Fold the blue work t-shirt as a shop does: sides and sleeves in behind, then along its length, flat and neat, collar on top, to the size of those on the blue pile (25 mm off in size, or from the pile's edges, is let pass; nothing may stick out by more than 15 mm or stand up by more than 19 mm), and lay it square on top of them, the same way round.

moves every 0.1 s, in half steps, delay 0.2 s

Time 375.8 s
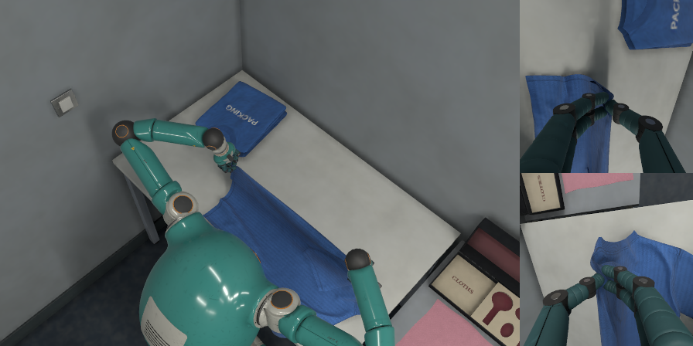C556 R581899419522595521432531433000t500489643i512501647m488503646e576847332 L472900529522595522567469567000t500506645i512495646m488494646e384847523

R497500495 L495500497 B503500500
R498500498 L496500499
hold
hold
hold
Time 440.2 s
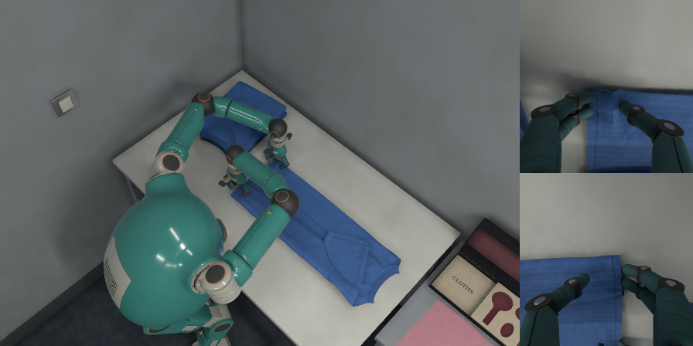C556 R476936524500600500429500571046t500468645i512530646m488531646e519863465 L514946563500600500570500429034t500526644i512475645m488474645e443875582

R504522499
R504518499
R502514500
R500510500
hold
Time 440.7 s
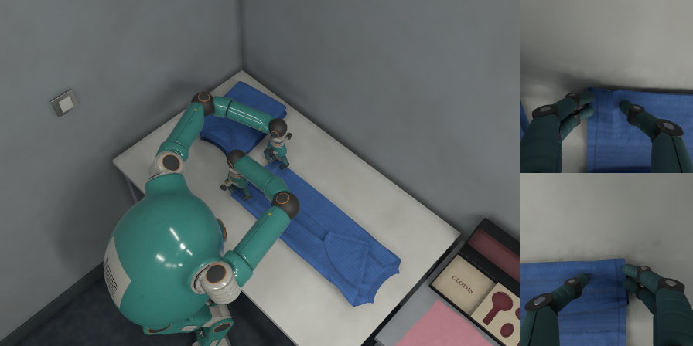C556 R477942523500600500429500571046t500468645i512530646m488531646e519866465 L514946563500600500570500429035t500527645i512475646m488475646e443875582

hold
Lt500501500
hold
R502502500
R502504500
R502506500
R500506500
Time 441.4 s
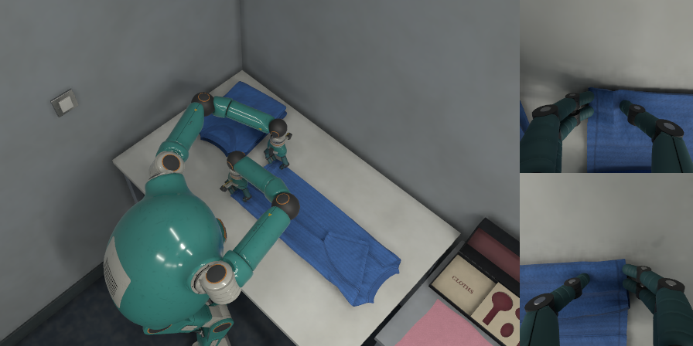C556 R477943523500600500429500571046t500468645i512530646m488531646e519867465 L514946563500600500570500429036t500527645i512475646m488475646e443875582

R500506500
R500506500
hold
R500506500
hold
Rm500500501
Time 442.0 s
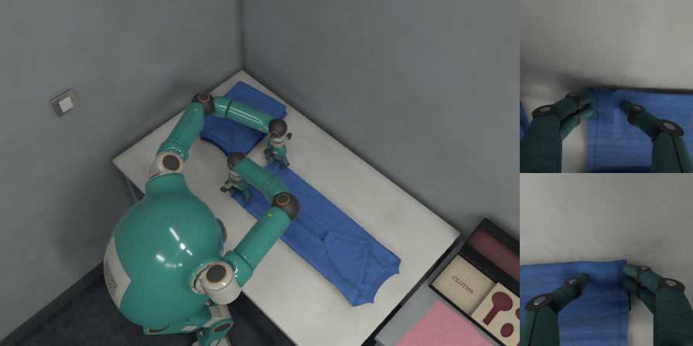C556 R477944523500600500430500571046t500468645i512530646m488531646e519868465 L514946563500600500570500429036t500528645i512475646m488475646e443875582

Rt500501501 L500508500
R502506500
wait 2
Rt500505499i500496500m500496500 Lt500498500i500502500m500502500
R502506498t500506499i500495500m500495500 L502508498t500488497i500509498m500509498
R505506497 L503506497t500477492i500517495m500517495
R505506495t500505500i500495500m500495500 L505506495t500470487i500523492m500523492
R508506493t500505500i500495500m500495500 L505506495t500476488i500520493m500520493
R508506493i500495500 L505504497t500484492i500515495m500515495
R506506493t500505500i500495500m500495500 L505504497t500484493i500515495
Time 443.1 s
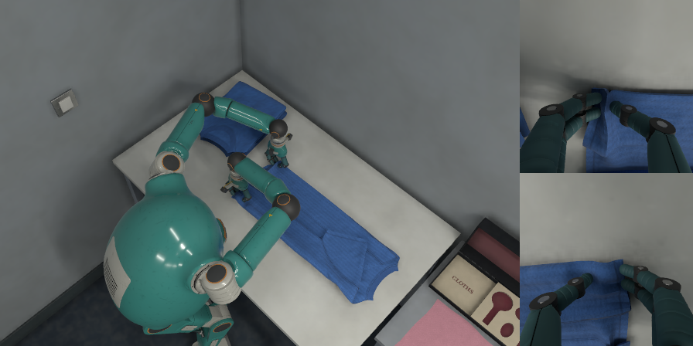C556 R477944523499600500429499571037t500473645i512526647m488528646e520868464 L515946562500600500570500429004t500509639i512488642m488488642e444876582

R505506495t500505500i500495500 L505504495i500515494m500515495
R507506495i500495500m500495500 L505506495t500483491i500516493m500516494
R508508493t500505500i500495500 L505506495t500482490i500517493
R506508493t500505500i500495500m500496500 L505506495m500517493
R505506495t500504500i500494499m500496500 L505506495
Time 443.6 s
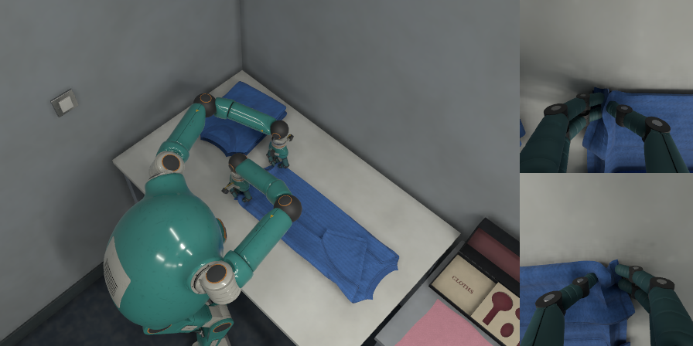C556 R478944522500600500429499571025t500479645i512520647m488524646e521868463 L516947561500600500571500429001t500508640i512490643m488490643e445876581

R505506495498502500500t500505500i500494499 L506506493t500481490i500518493
R508508493t500505500i500494499m500496500 L508508493i500518492m500518492
R508506493t500505500i500495500 L508506493
R506506493t500505500i500495500m500496501 L506506493t500480489
R505508495t500505500i500494500 L505508495
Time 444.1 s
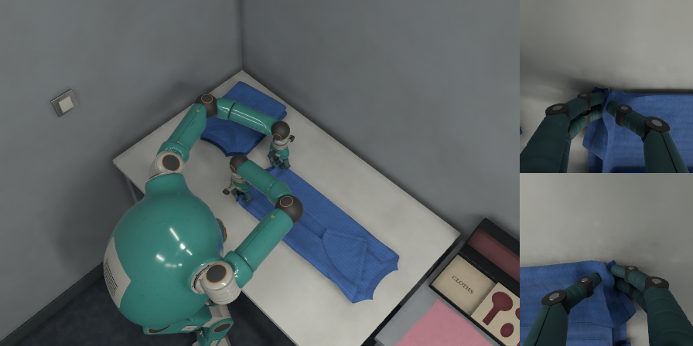C556 R479945521500600500430500571014t500486645i512514647m488520646e522868462 L517946560500600500571500429001t500508641i512490644m488490644e446876581

Rt500505500i500493499m500495500 Lm500519492
R503508497t500502500i500497499m500499500 L503506497i500519491
R503508497t500513494i500487495m500489497
Rt500524487i500478490m500481493
Rt500531480i500472486m500474489 Lt500479488
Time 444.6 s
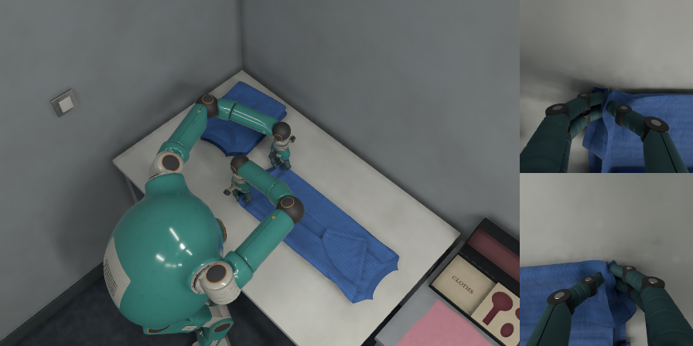C556 R480944520500600501430499571010t500489646i512513648m488519647e523868461 L517946559500600500571500429001t500508642i512490644m488490644e447877580

R502504498m500478490
Rt500528482
Lm500520491
Li500520491
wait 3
R500502498 L502504498
R503496497 L505498495
R505490495 L508492492
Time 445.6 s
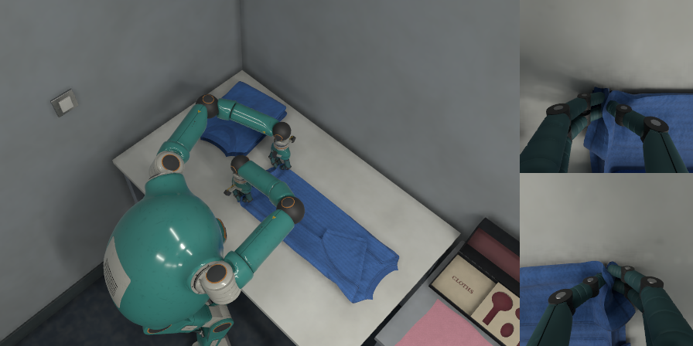C556 R480945520500600500430500571002t500493645i512510647m488513645e523868461 L518946559500600500571500429001t500508642i512490645m488490645e447877580

R506484493 L510484492t500478487
R506480491 L512478490i500520490
R506478491 L513476488m500520490
R508476492 L513476486498500502500
R510476490 L513476486
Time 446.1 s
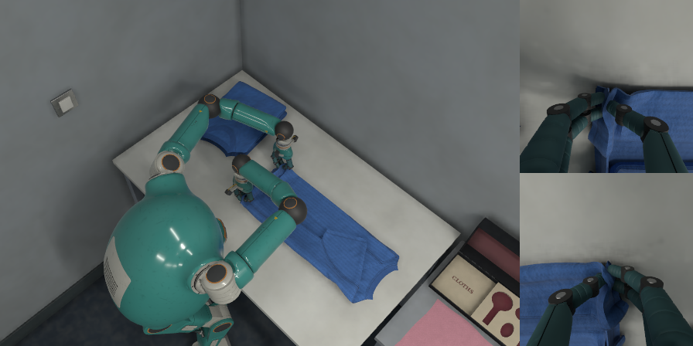C556 R482941518500600500430500571001t500493645i512510647m488513645e525866460 L520942557500600500570500429000t500508642i512491645m488491645e449876580

R511478488 L515476487
R511478488 L516476485
R513478488 L514476485
R513478486 L516478485
R514478485 L516478485
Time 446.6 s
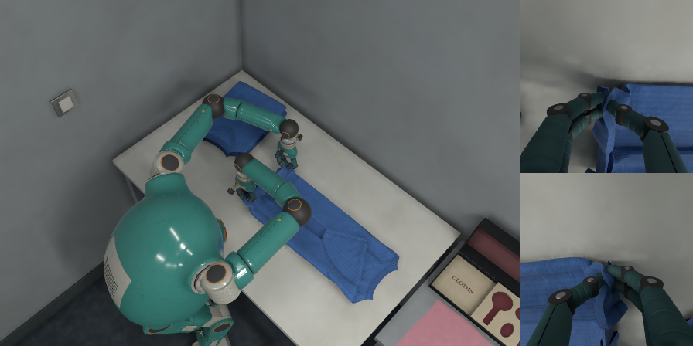C556 R485934515500600500430500571001t500493645i512510647m488513645e528862456 L524935553500600499570500429000t500508642i512491645m488491645e454874578

R516478485 L516478485
R516478485 L516478485
R516478485 L514480485
R518480483 L516480483
R518480481 L516480483
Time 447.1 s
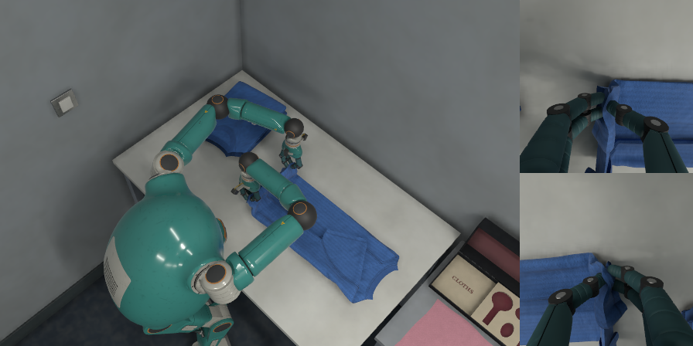C556 R489928511500600500430500571001t500493645i512510647m488513645e532858451 L528929549500600499570500429000t500508642i512491645m488491645e458871575

R516482483e510484482 L514482485
R514484485e508482483 L513484486
R511488488 L510488490
R508492492 L508492493
R505498497 L503498497
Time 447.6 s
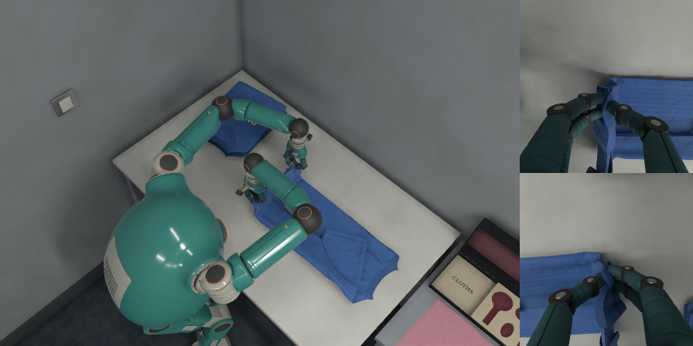C556 R493923506500600500430500571001t500493645i512510647m488513645e535854446 L532924545500600499570500429000t500508642i512491645m488491645e463870572

R502498500
hold
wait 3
R503496497 L503496497
R506492493 L506490493
R511486488 L511484488
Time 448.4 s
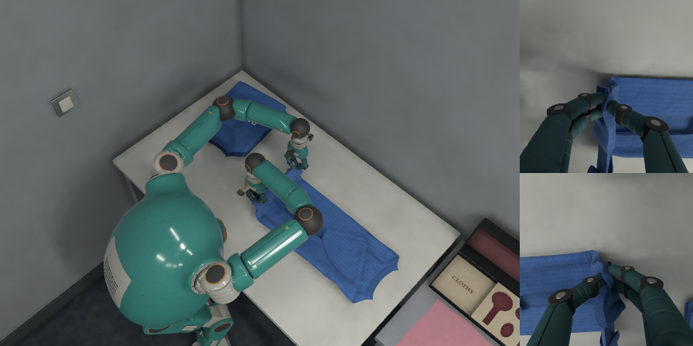C556 R494922506500600500430500571001t500493645i512510647m488513645e536854445 L533924544500600499570500429000t500508642i512491645m488491645e464869571

R516480485 L516482485
R518476483 L518478481
R518474481 L519474480
R521472480 L519472480
R521472478 L521472480
